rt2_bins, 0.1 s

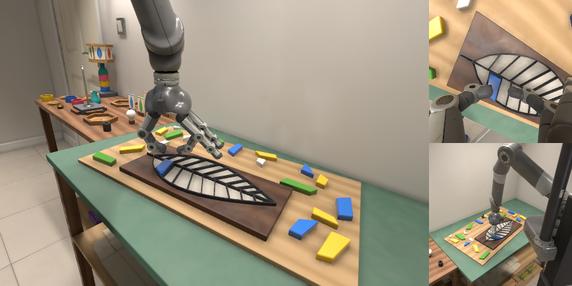R 431 273 74, 4 -1 -100, 92 -39 5, 27, tips 0 -26 158, 30 125 156, 0 24 160, -30 125 156. Base. Camera 356 -275 339, 31 87 -39, 95 -31 6

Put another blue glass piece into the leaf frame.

0 139 133 129 128 128 161 210 128 128 128 128 128 128 128 128 128 128 128 128 128 128 128
